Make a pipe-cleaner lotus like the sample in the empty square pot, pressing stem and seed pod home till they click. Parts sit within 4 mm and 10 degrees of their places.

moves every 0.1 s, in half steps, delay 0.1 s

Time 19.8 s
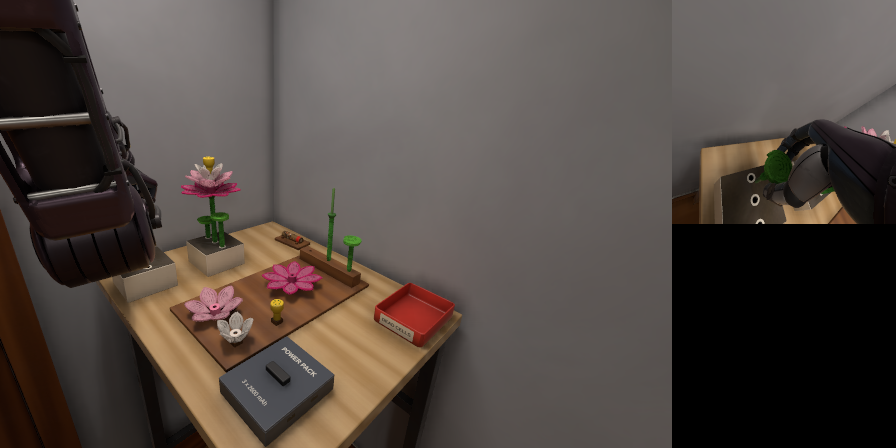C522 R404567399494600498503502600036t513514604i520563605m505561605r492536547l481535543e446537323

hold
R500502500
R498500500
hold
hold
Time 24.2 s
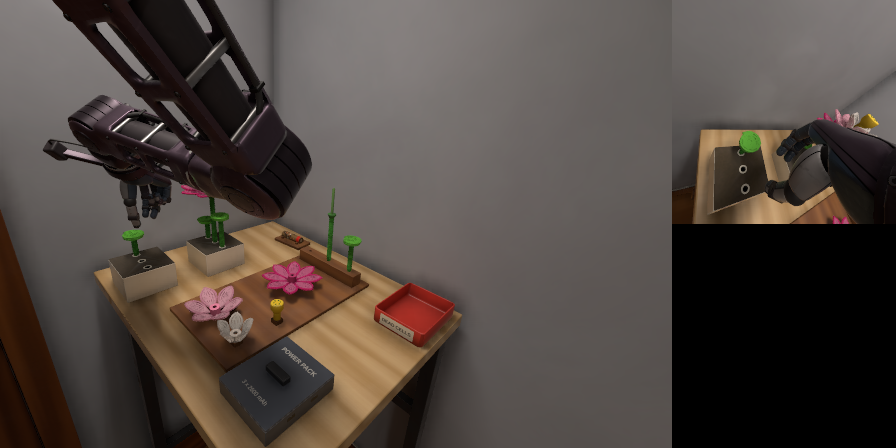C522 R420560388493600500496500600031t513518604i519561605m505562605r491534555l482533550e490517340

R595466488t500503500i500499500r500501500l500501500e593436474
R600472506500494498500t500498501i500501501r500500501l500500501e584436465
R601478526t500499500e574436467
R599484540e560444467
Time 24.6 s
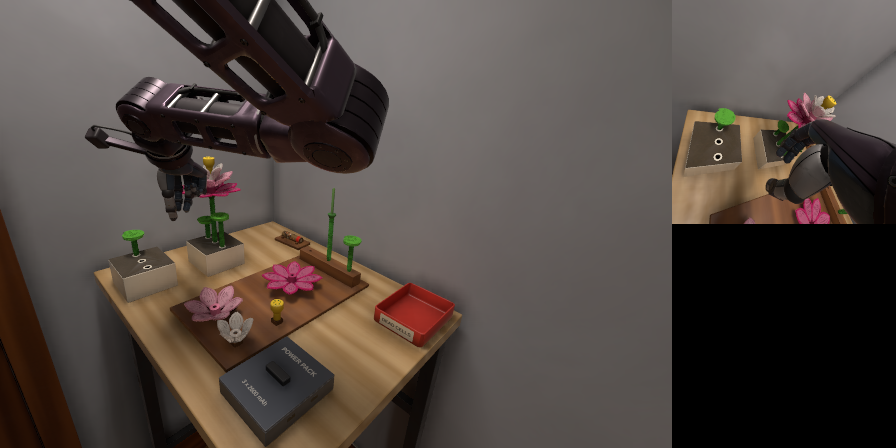C522 R440554387495600499492500600029t513519605i520561605m505561605r492534556l482533550e508503334

R594488547500498500500e546452471
R592490551r500500499
R593492553
R593490555
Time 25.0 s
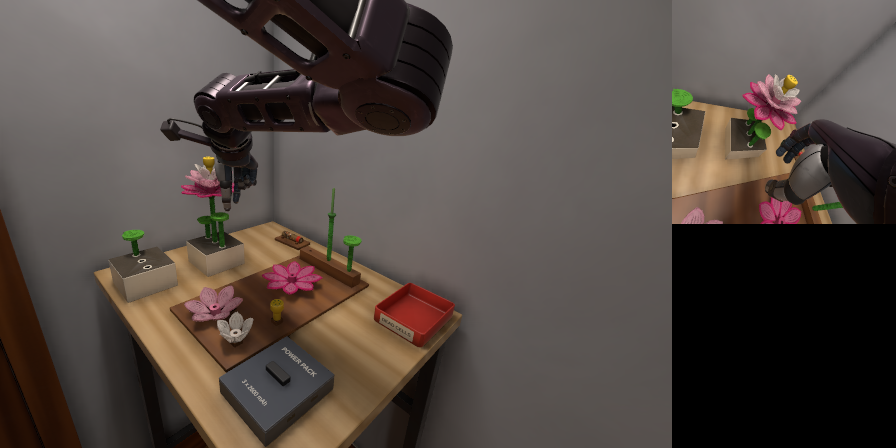C522 R460552397495600499491500600030t512518605i520561606m505561605r492534556l482533551e515494330

R593488553500498498500
R592484549
R593478543502496498500
R595472541502494498500
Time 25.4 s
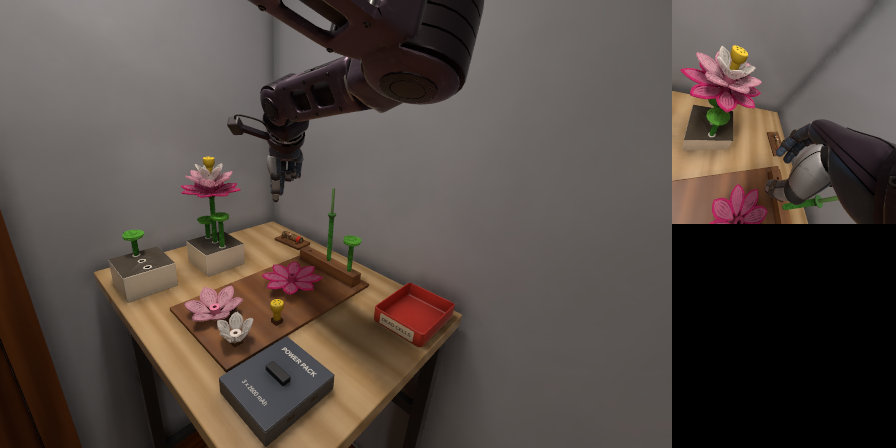C522 R480550407495600499490501599030t512518605i520561606m505561605r492534555l482533551e518488329

R592468533502492498500
R585468526501490496500
R567476518501486496500
R544490512501484494500
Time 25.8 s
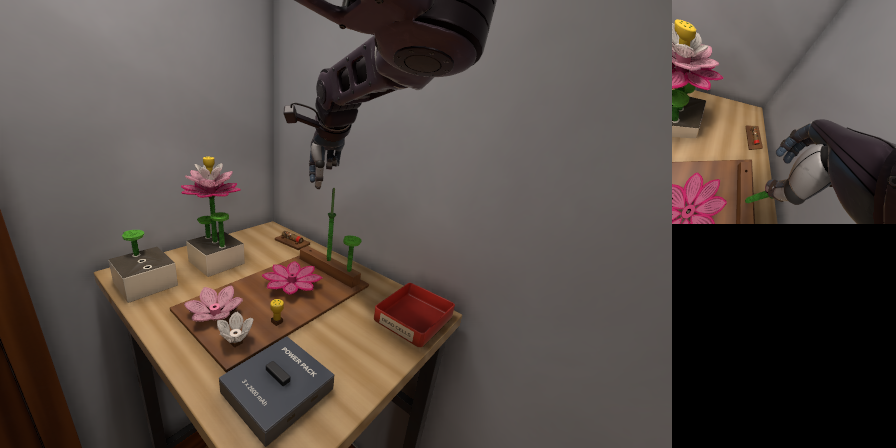C522 R499543414497600499483500599030t512518605i520561606m505561605r492534555l482533551e520483329

R523500505501488494500
R506504501501492496500
hold
hold
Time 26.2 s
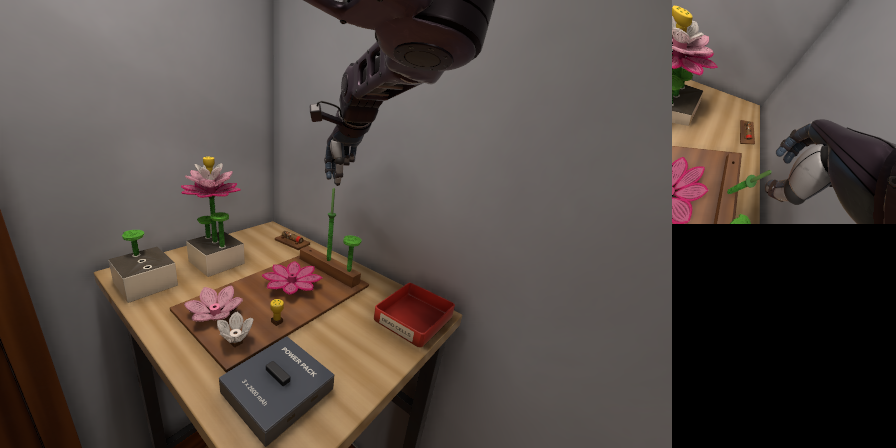C522 R504543415500600500476500597030t512518605i520561606m505561605r492534555l482533551e520483329

R498500498500498500500
hold
hold
R498510500
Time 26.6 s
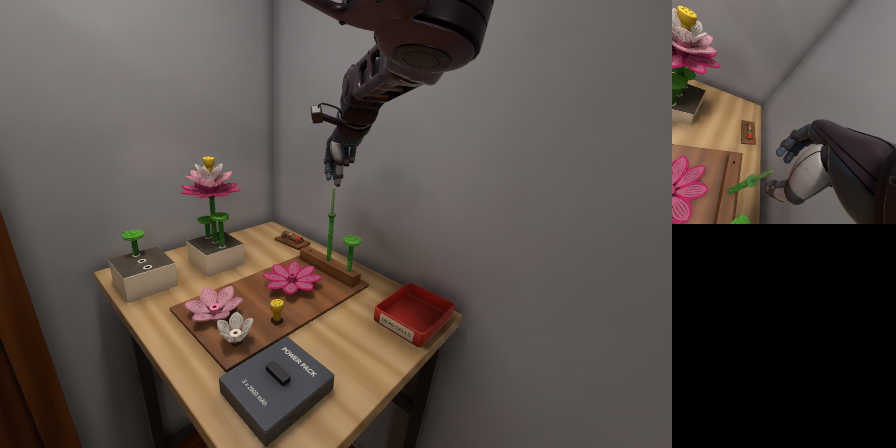C522 R504544415500600500475500597030t512518605i520561606m505561605r492534555l482533551e520483329

R498522502
R498542502502500498500
R498556500
R498564500
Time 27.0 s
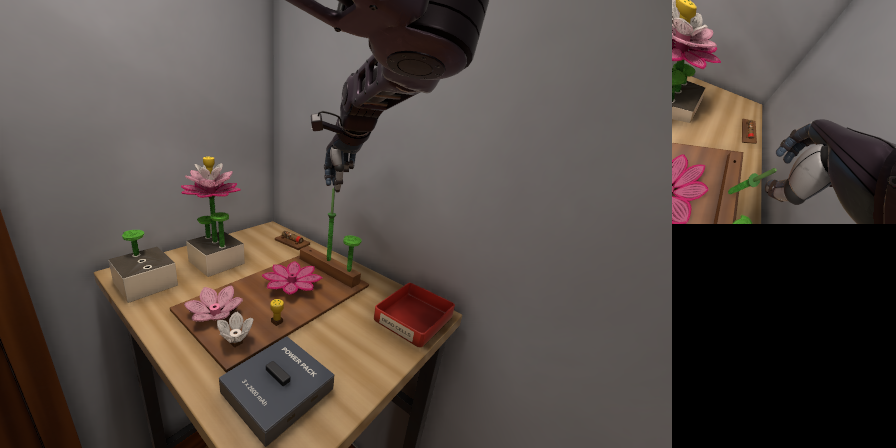C522 R504550416500600500474500597030t512518605i520561606m505561605r492534555l482533551e518487331

R498564500
R498556500
R498546498t500505500i500494500m500496501e486518512
R498534498
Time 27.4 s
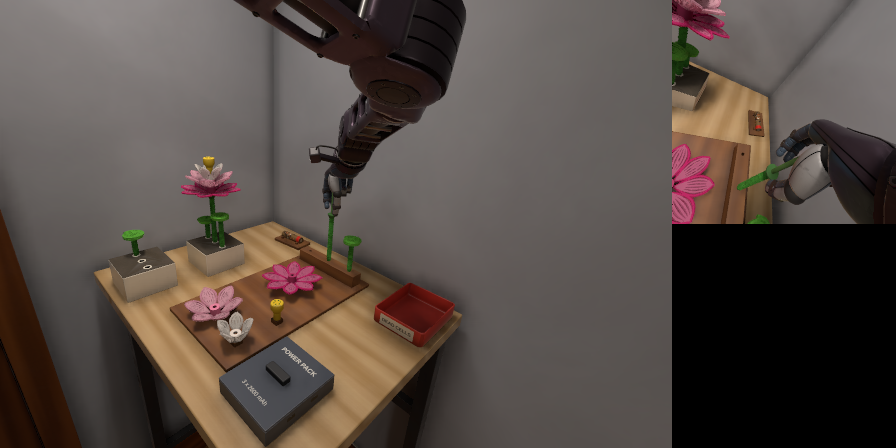C522 R504563416500600500475500597030t512518605i520561606m505560605r492534555l482533551e514493333

R498522498t500505500i500493500m500495500
Rt500505500i500493500m500494500
R498502498t500504500i500493500m500494500
Rt500504500i500493500m500494500
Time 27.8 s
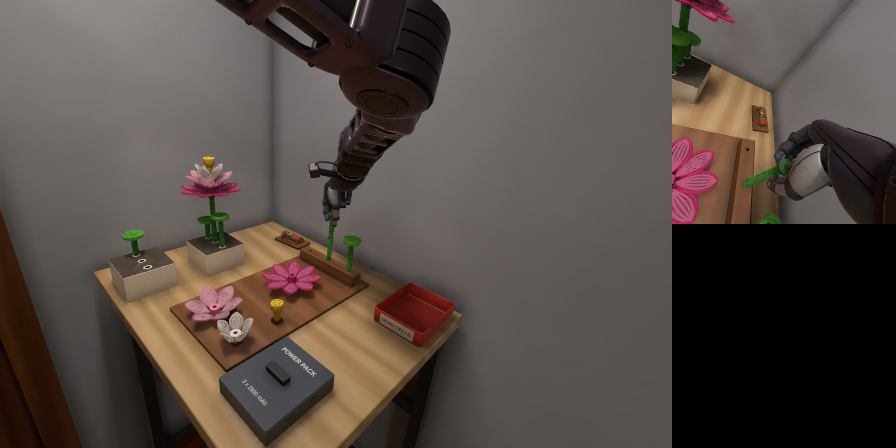C522 R504567416501600501475500597015t513525605i520552606m505554606r492534555l482533551e513494334

Rt500505500i500493500m500494500
Rt500501500i500493500m500494500
Rm500494499
Rt500503499m500498499
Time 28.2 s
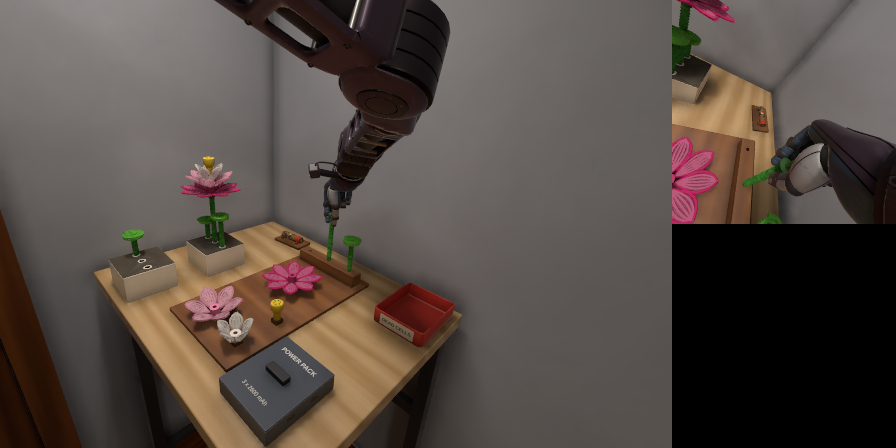C522 R504567416501600500475500597007t512526605i521546607m505547606r492534555l482533551e513494334

Rt501511497i499496498m500498498r500500499l500500499
Rt502518495i499495498m500497498r500500498l501500498
R498496498t503520493i498494497m500495497r500500497
R498488498l501500498
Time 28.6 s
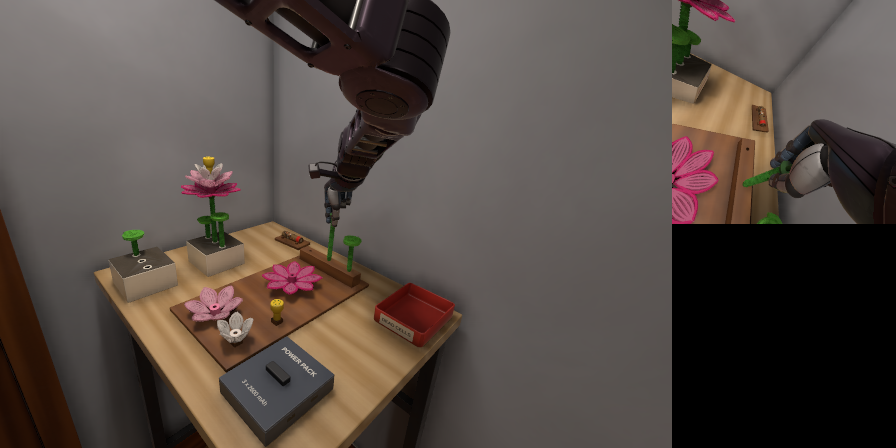C522 R504567416501600500475500597004t511527605i520542605m505545605r492534554l482533549e513494334

R498478500t504514496i499497499m499497499r500500498l501500498
R496464501r500500498l500500498
R496450499r500500498l500500498
R498444498m500497498r500500498l500500498
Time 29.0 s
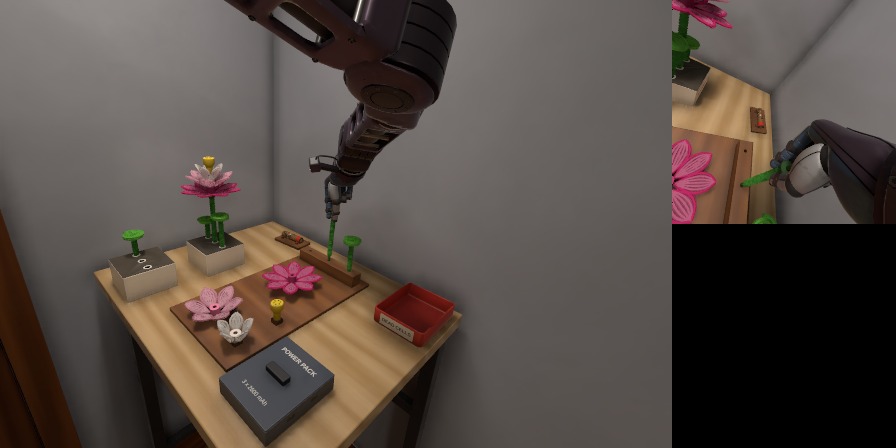C522 R504562416501600500475500597004t512527605i520542606m505545605r492533551l483533547e515491333

R498446498
R496458499m500496498r500500498l500500498
R498472498
R498488498
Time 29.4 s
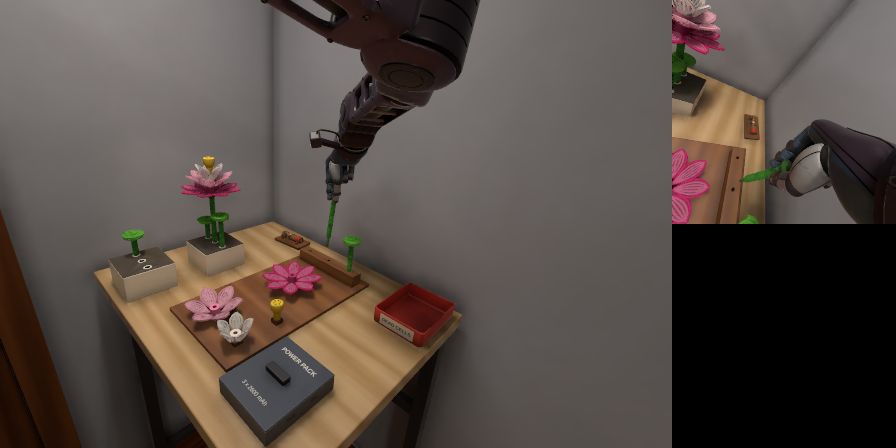C522 R504552416501600501475499597004t512528605i520543606m505546605r492533549l482533545e518487331

hold
Rr500501499l500501499
hold
hold
R485496494
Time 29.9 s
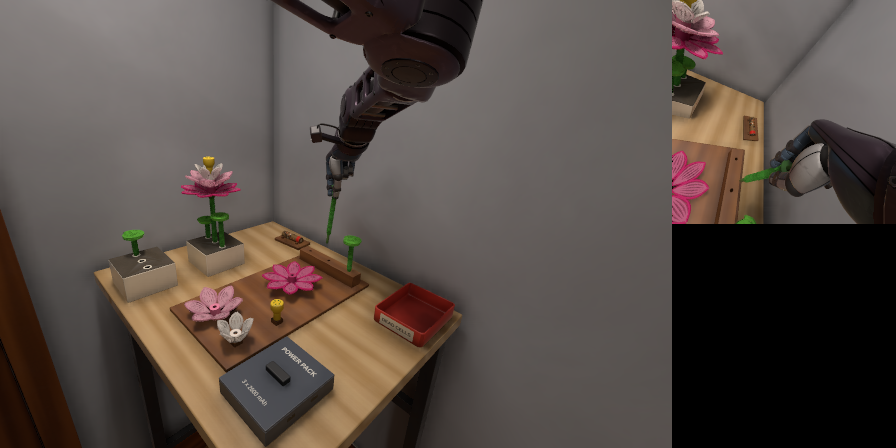C522 R504551416501600501475500597004t512528605i520543606m505546605r492534548l482534543e518486331

R470494490i498496498r499501499l500501500
R449492481
R426490475498500498500
R406488467496498499500t503515495r500501500
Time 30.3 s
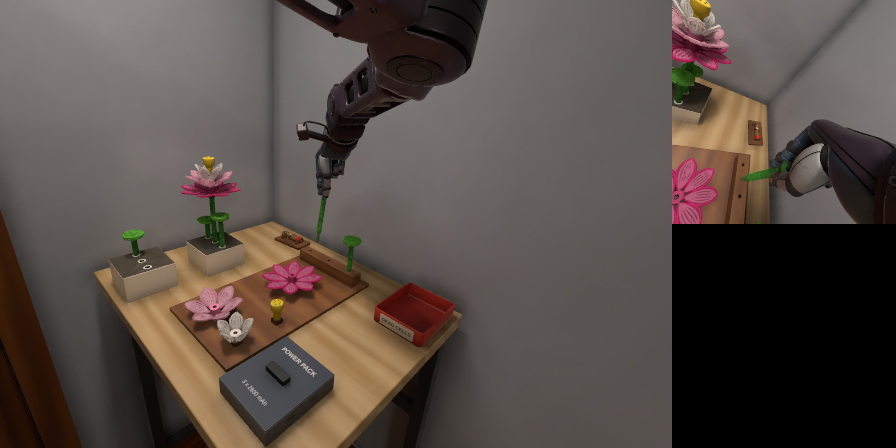C522 R494550413501600500475500597004t512527605i520542606m505546605r491535547l482535543e518486330

R396486465t503516494i499495498
R392486463498498498500t503518494m500495498r500501500
R392486463498498498500i499494497e488512516
R392486463496498499500e485514522
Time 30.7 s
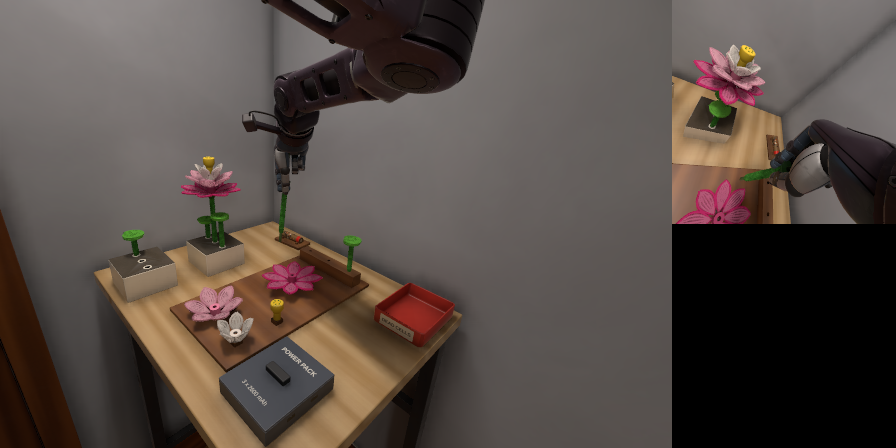C522 R473547406503600498473502596003t512528605i520542605m505546605r491536547l482535543e517488331

R392486463
R392486463t504518494
R392488463498498498500
R388492470495498497500
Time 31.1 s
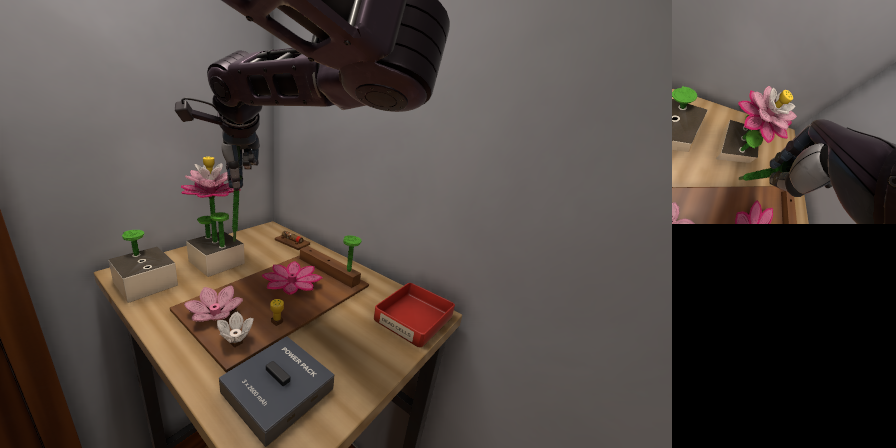C522 R451545398503600497473504596003t512528605i521542605m505546605r491536547l482535543e511494338

R388498478e438534558
R385502487496498499500e429518569
R386504493496498499500e425494580
R391510498e421480580
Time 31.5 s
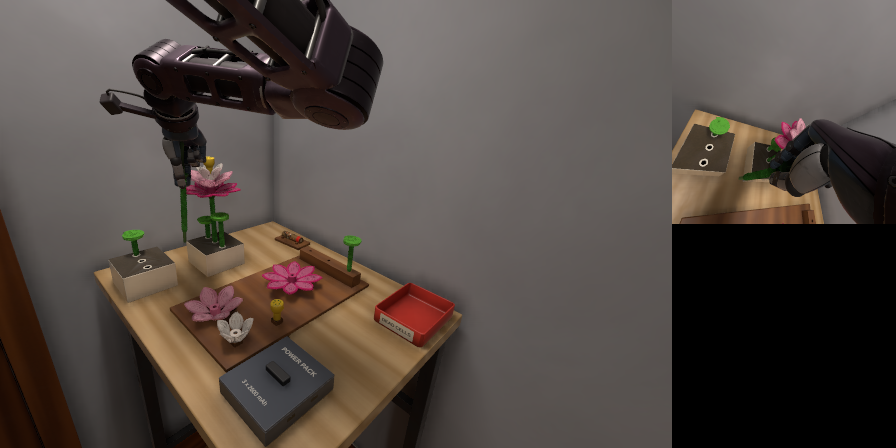C522 R428545395505600494472507596003t512528605i521542605m505546605r491536547l482535543e496498352

R397516499498498498500e418478573
R417526498497498496500e427480555
R441532499498498498500e443482539
R467530499e465486523
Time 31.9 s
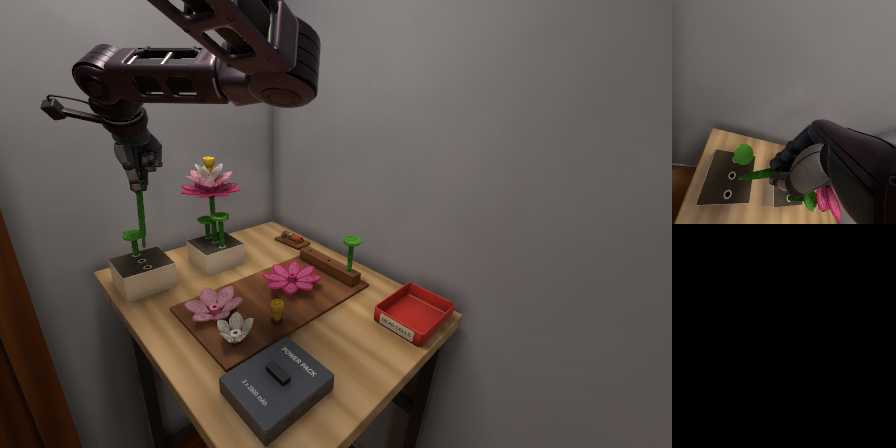C522 R410550395507599492471509595003t512528605i521542605m505546605r491536547l482535543e481494364

R486522498e483494511
R496512499500500500500t505516495i498496498m500496498
Rt505513496i498497499m500497499
hold
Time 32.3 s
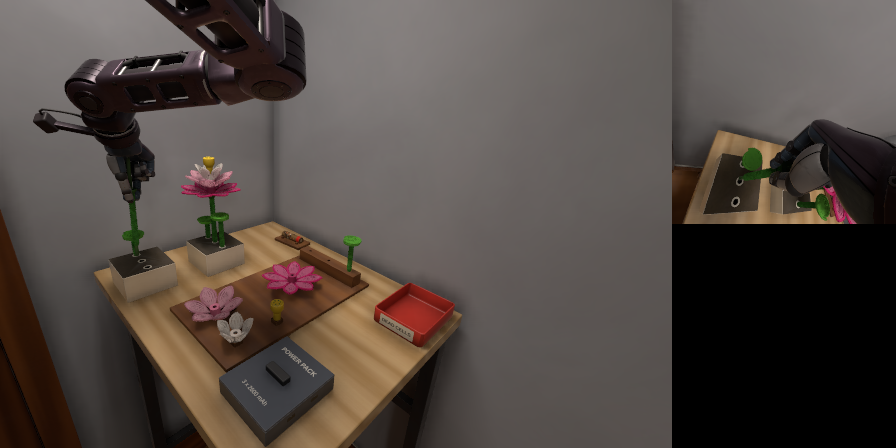C522 R409554395507599492471510595004t513528605i520542605m505546605r491536547l482535543e479493366

Rt504515495
Rt503514495
hold
hold
R500504500
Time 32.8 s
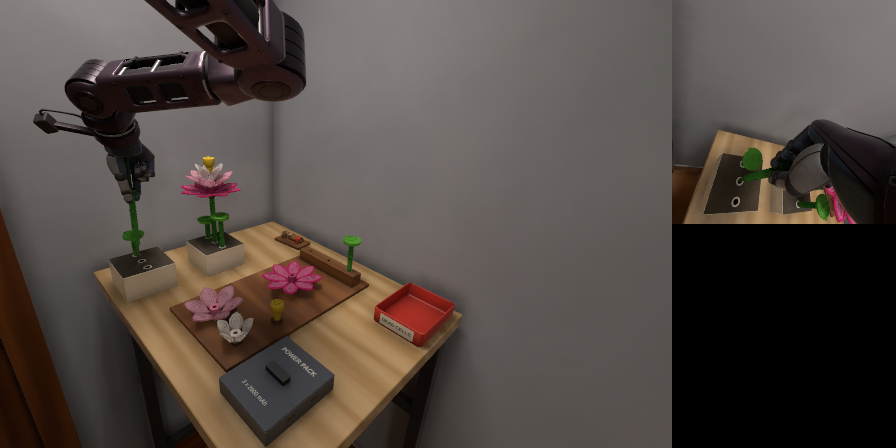C522 R409553395507599492471510595004t513528605i520543606m505546605r491536547l482535543e479493366

R502510502
R502510502
R500508500
R498510498
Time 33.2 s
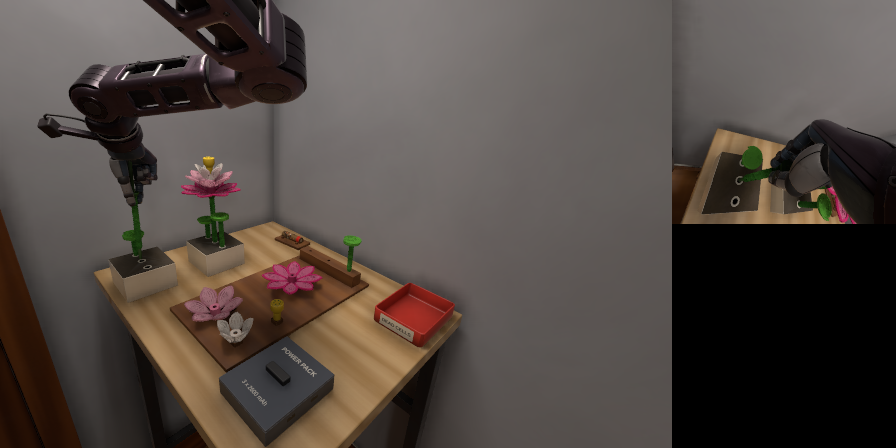C522 R410555396507599492471510595004t513528604i520543606m505546605r491536547l482535543e479494365

R498514498
R498514498
R498514498
Rt502513496i499495498
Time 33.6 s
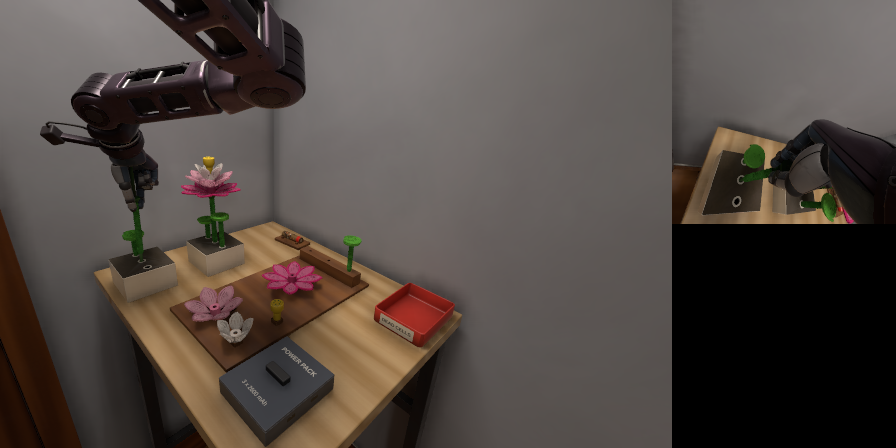C522 R410558396507599492471510595004t513528604i520543606m505546605r491536547l482535543e479496364

hold
hold
R497504496
R495510495502498498500
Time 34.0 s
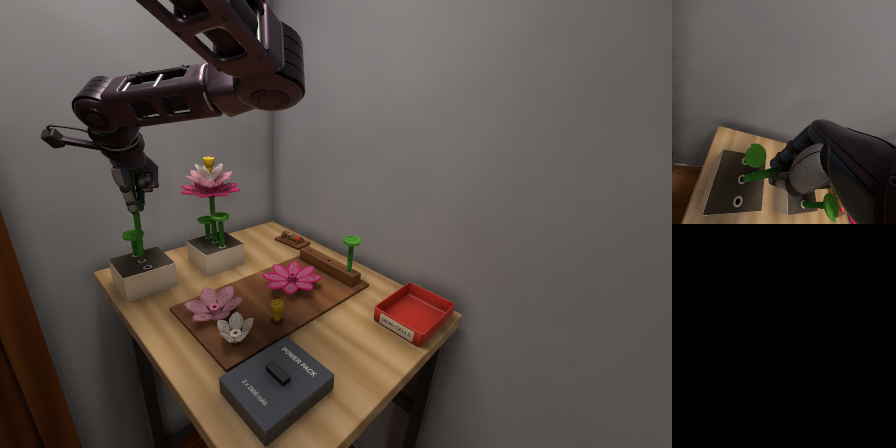C522 R410559396507599492471510595004t513528605i520542606m505546605r491536547l482535543e479496364

R493516495503498495500
R493518495
R495518497502500498500
R497516496
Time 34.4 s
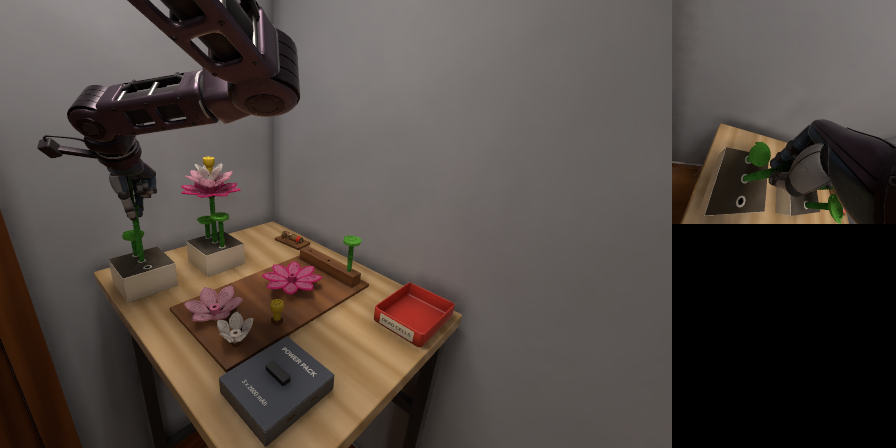C522 R409562395509599494470509595004t512528605i520542605m505546605r491536547l482535543e477498364

R499520496t503516494m500496498
R500522498t503517494
R500522500t503518493m500495498
R502518500t502517494i498494497m499494497
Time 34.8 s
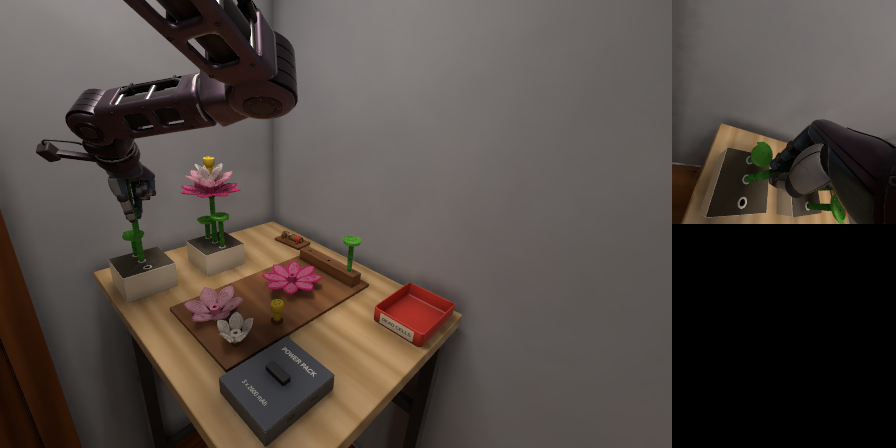C522 R408563395509599494470508595003t512527604i520541605m505545604r491536547l482535543e476499364

R502510498
R502502500t502517495
R502496500e503492504
R502492500
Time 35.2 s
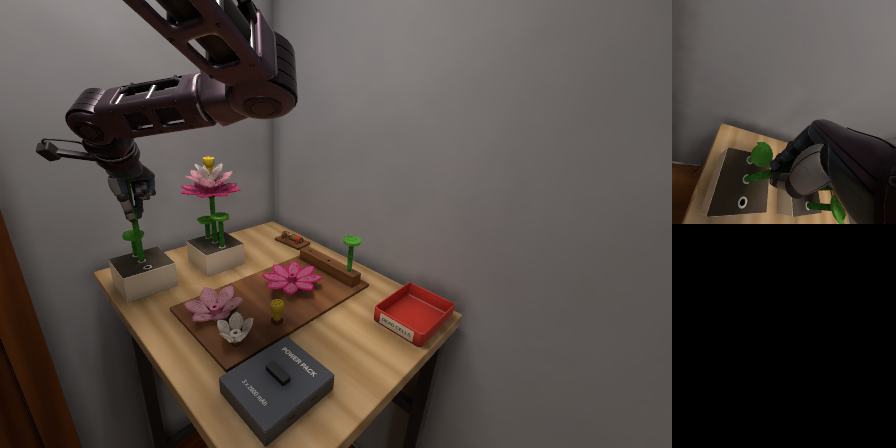C522 R408563395509599494470509595003t512527604i520540605m504545604r491536547l482535543e477499364

R502492500
R500492498
hold
R498494498
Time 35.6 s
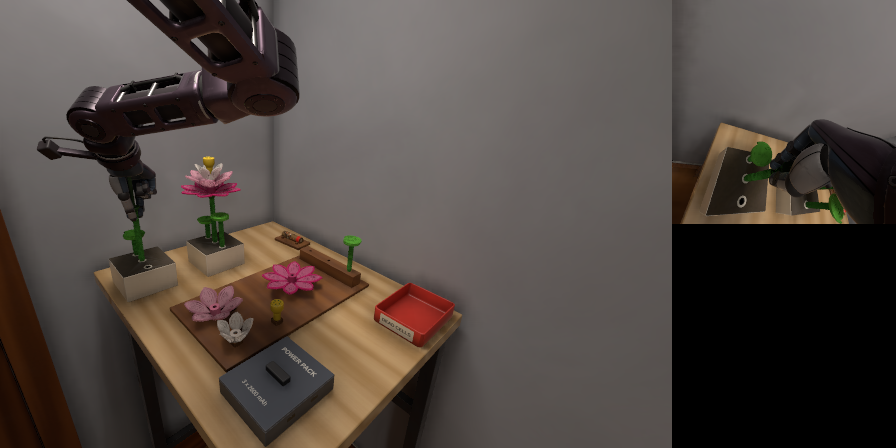C522 R409562395509599493470509595003t512528605i520541605m504545605r491536547l482535543e477498364

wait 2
R498496498
R498500498t502513496i498496498m500496498
Rt501504499i499499500m500499500
Rt500499500i500501500m500501500
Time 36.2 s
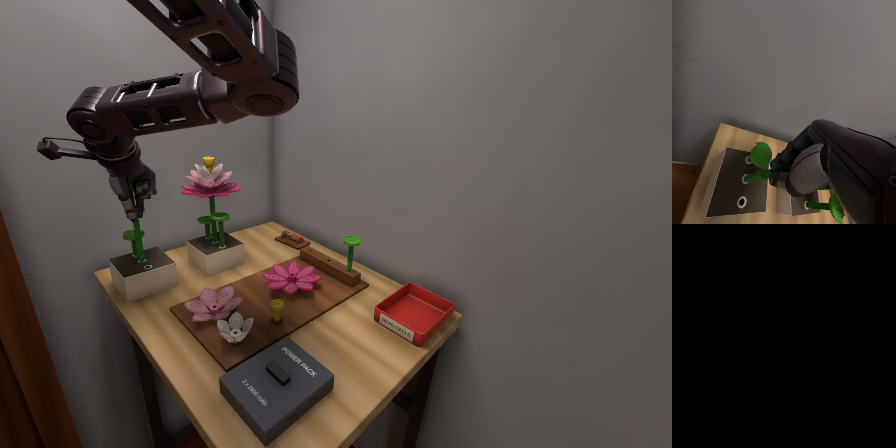C522 R409562395509599494470509595004t512527605i519541605m504545605r491536547l482535543e477498364

Rt500497500i500503501m500503500
Rt500495500i500505501m500505500
Rt501487499i501521500m500515500r500500501l500500501
Ri501523497m501512500r500498505l501498503
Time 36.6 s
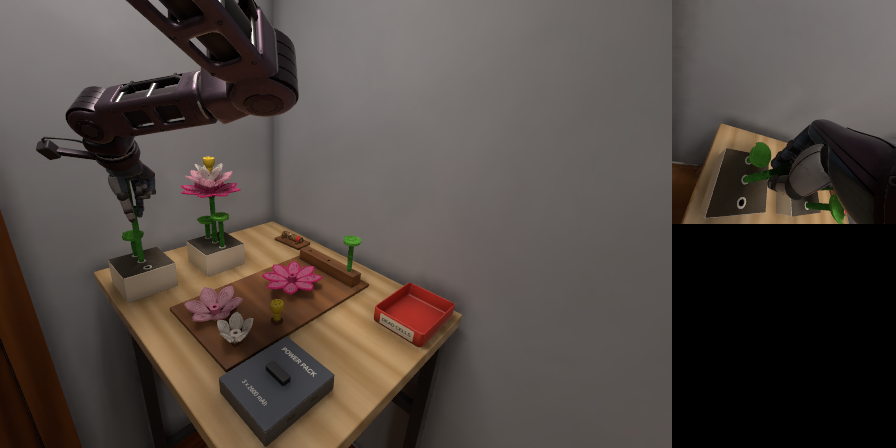C522 R409562395509599494470509595017t512521605i520548607m504552605r491536547l482535543e477498364

Rt501496499i500517497r500499504l501498505
Rt500502500i500505499l500499502
Ri500498501r500500502l500500501
R498498498l500500501
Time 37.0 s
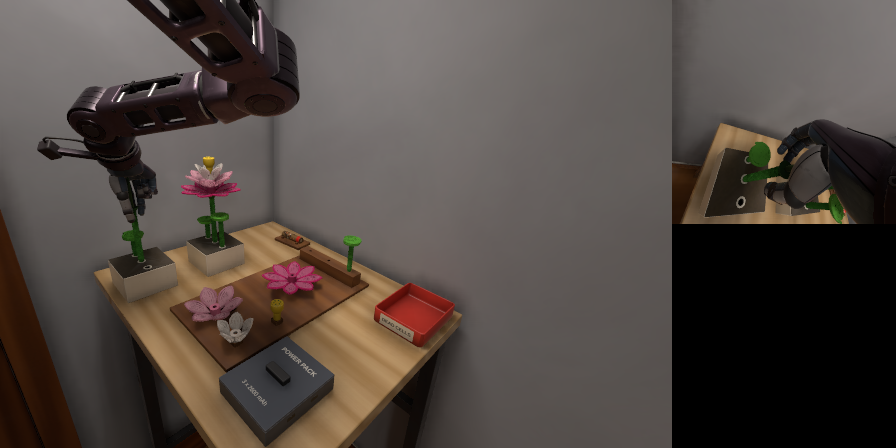C522 R409562395509599494470509595032t512517604i520563605m505560605r492535552l482533547e477498364

R498488498t500501500r500500502l501499502
R498474498r500500502
R496452501e502466516
R494434501r500500502l500500501e500442526
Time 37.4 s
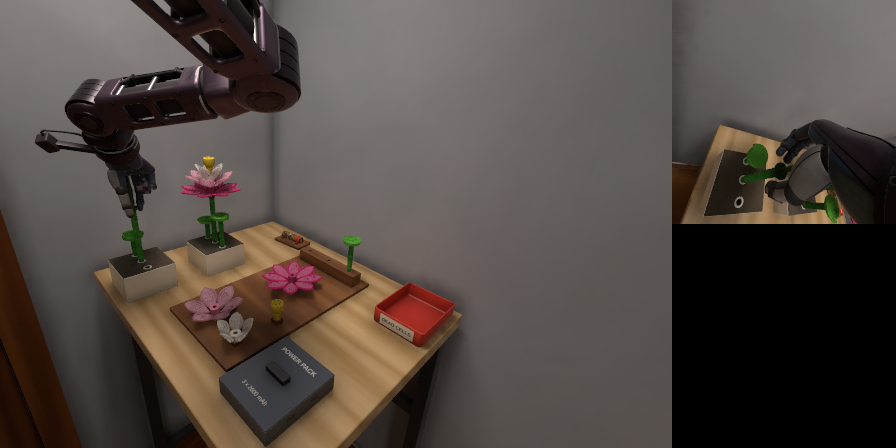C522 R409557395509599494470509595030t512518604i520561605m505560605r492534554l482532549e478495366

R492426501e497422533
R494428501e494412531
R496444501r500499500e493424523
R500458500500502498500t500494500i500507500m500507500e494440515
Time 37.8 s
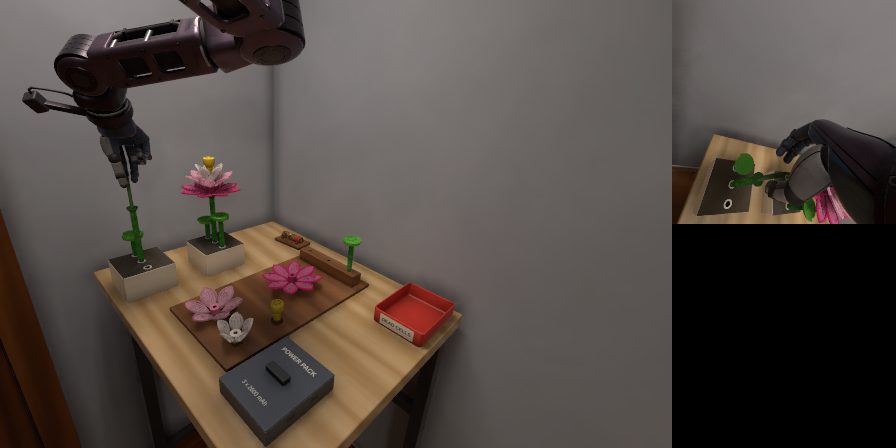C522 R408543396509599494470508595030t512518604i520561605m505560605r492534555l482532550e477479371

R518472501500506500500t500488500i500512500m500513500e511452504
R543482502500510500500e531460493
R571488504500514500500m500506500e558470479
R594488504502516500500e572478467
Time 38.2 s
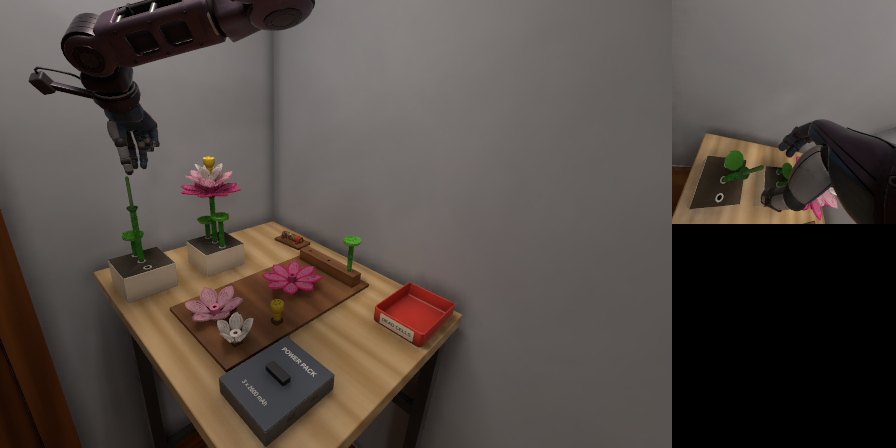C522 R416539396509599494476508597053t512507604i520572605m505572605r492533555l482532550e483470370

R604490505502518502500e582484456
R610492504502518502500e587488445
R610494504502520500500e584492439
R610500504502520500500e576494436
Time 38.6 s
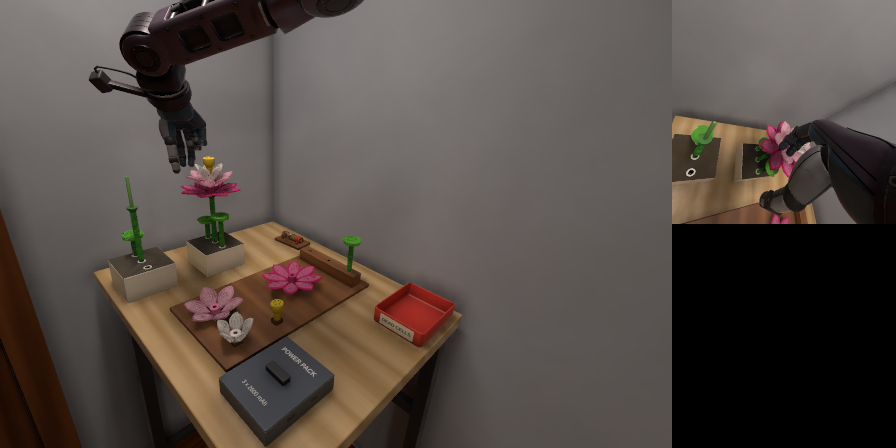C522 R439537398506600494489506599054t512506604i520573605m505572605r492533555l482532550e500468359

R606506507502522500500e565504436
R606512509502524500500
R606522509502528502500
R606528509504532501500
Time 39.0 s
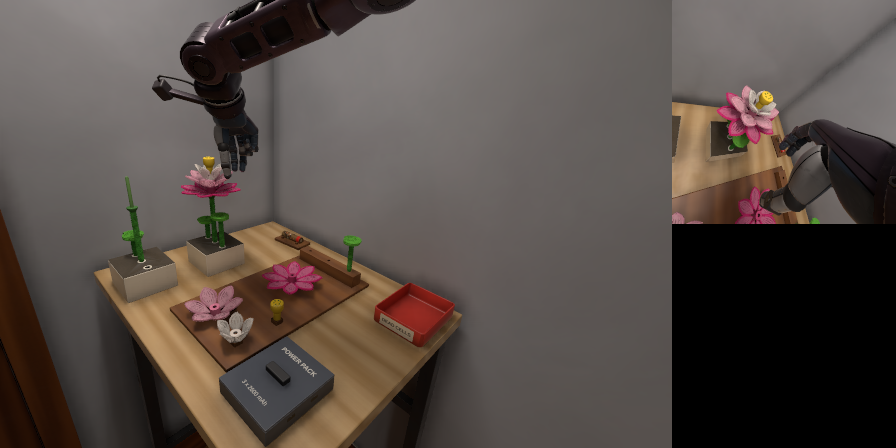C522 R462540400505600495507505600054t512506604i520573605m505572605r492533555l482532550e513469346

R602536509504534501500
R601542511504534501500e521510465
R599546514504532501500
R599546512504530499500
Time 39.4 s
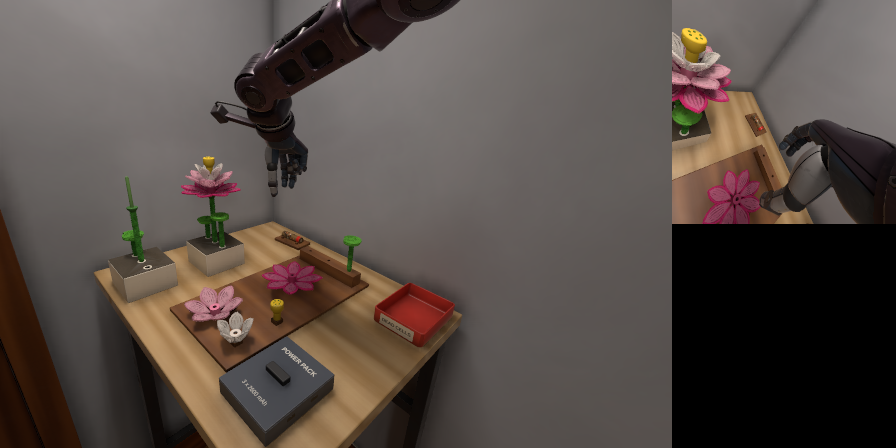C522 R483548402502600497530503595054t512506604i520573605m505572605r492533555l482532550e518472338

R601544511504528499500
R601542511504526499500
R595540512504522499500
R583536512502520502500e498510500
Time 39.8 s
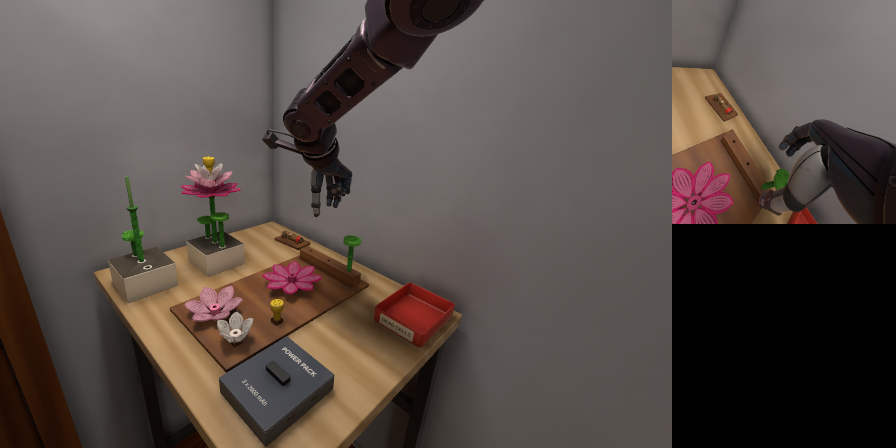C522 R504558405501600498547501588054t512506604i520573605m505572605r492533555l482532550e519475335

R566534509502518502500e495510507
R545528505502514500500
R525522502502510498500
R510514501502506500500
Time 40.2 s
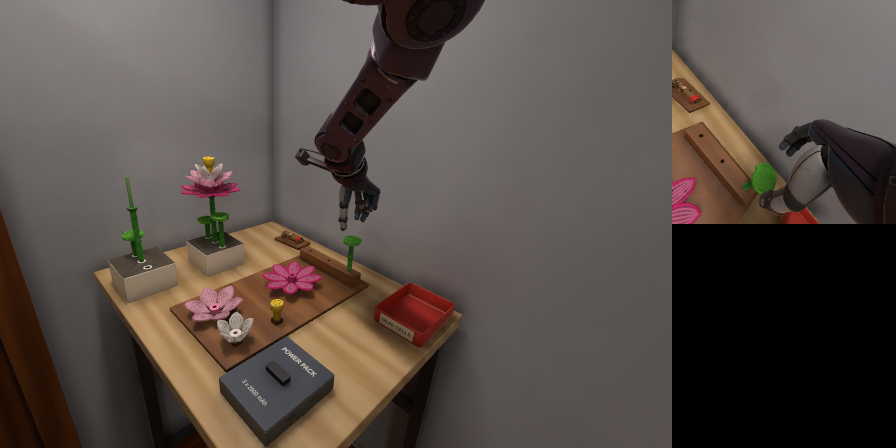C522 R515564406500600499556501583054t512506604i520573605m505572605r492533555l482532550e518478336

R500506500502504500500
hold
hold
R498500498
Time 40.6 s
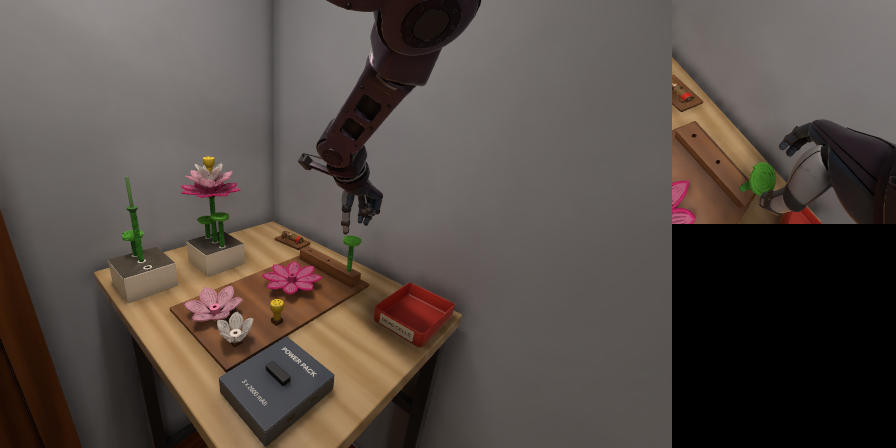C522 R516565406500600500557500582054t512506604i520573605m505572605r492533555l482532550e517478336

R498500498
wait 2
R495508497
R495518495
R495528495
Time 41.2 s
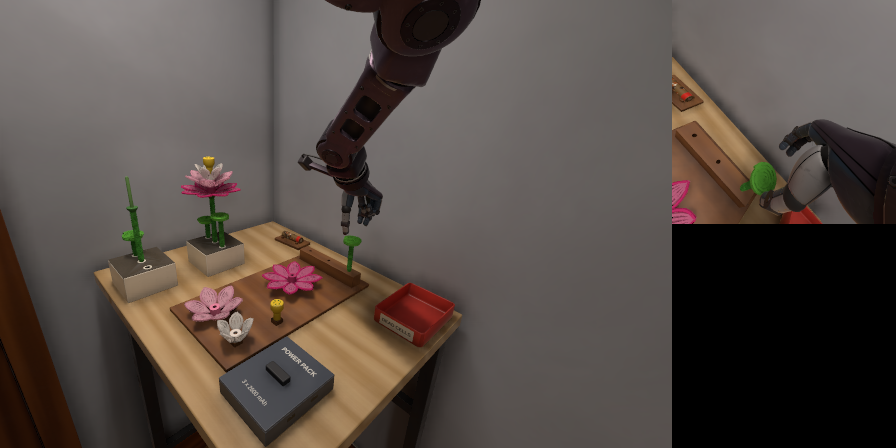C522 R515566406500600500557500582054t512506604i520573605m505572605r492533555l482532550e517480337

R497532496t500506500i500494500m500495500
R497528496
R498520498500500500500t500506500i500494500m500495500
Rt500505500i500495500m500495500
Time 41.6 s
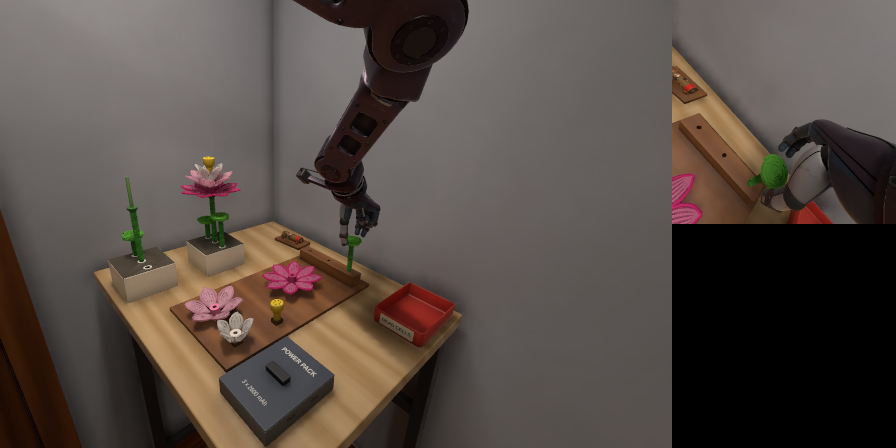C522 R515573405500600500557500582045t513510604i520567605m505568605r492533555l482532550e515483338

Rt500504500i500495500m500495500
Rt500499500i500500501m500496500
Rt500501500i499500500m500500501
Rt501507500i499498500m500499500l500501500
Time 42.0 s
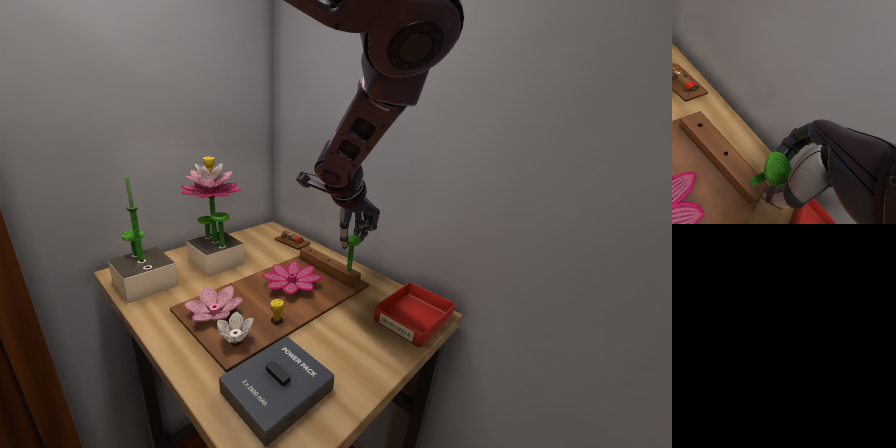C522 R515573405500600500557500582041t512511604i520565606m505564605r492533555l482532550e515483338

Rt501513499i499495499m500497499r500500498l501501498
Rt501513498i500494499m500495498
Rt500513498i500492499m500493498r500500497
R498492500l500500498
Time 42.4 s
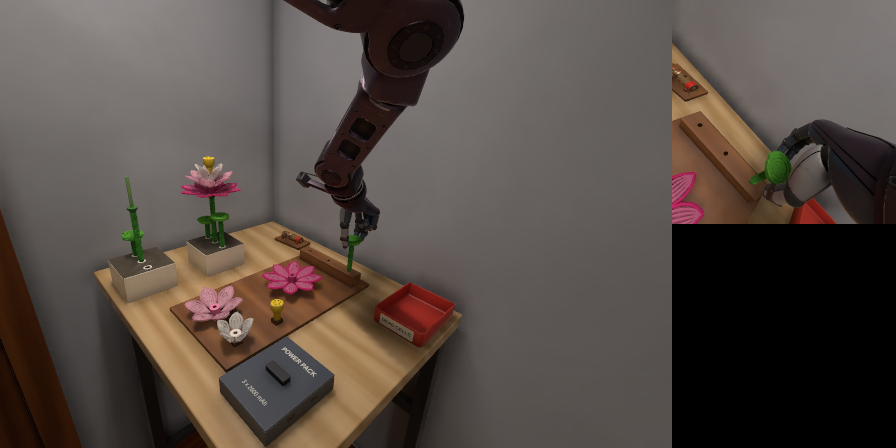C522 R515573405500600500557500582038t513514604i520565605m505564605r492533553l483533548e515483338

R498480498r500500498
R498464498t501512498r500500498l500500498
R498450498
R498444498r500500498l500500498
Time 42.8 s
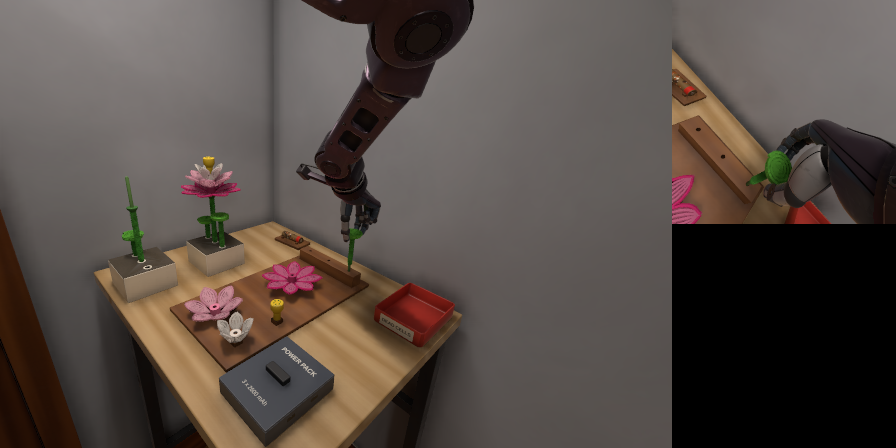C522 R515567406500600500558500582038t512514604i520564605m505564605r492533551l482533546e517480336

R498446498e513466490
R498460500e509476491
R498474500r500501498l500501499e505484495
R500488498e503494495
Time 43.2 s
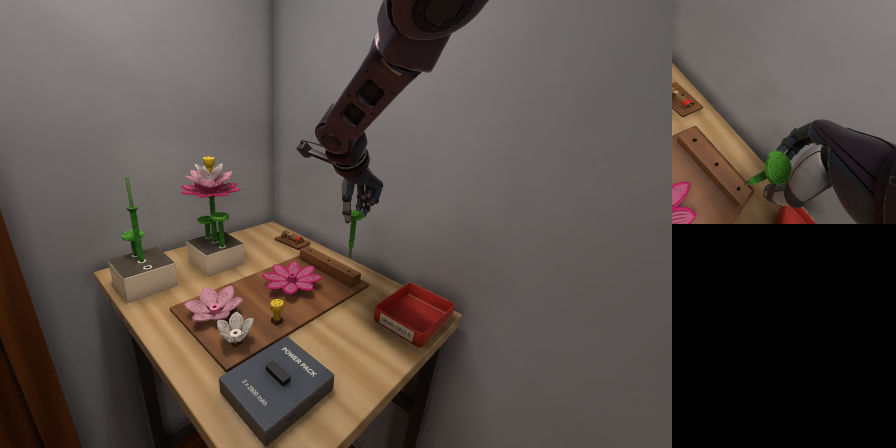C522 R515558405500600500558500582038t512514604i520564605m505564605r492533549l482534544e519475334

hold
R498498498
hold
hold
R485498496
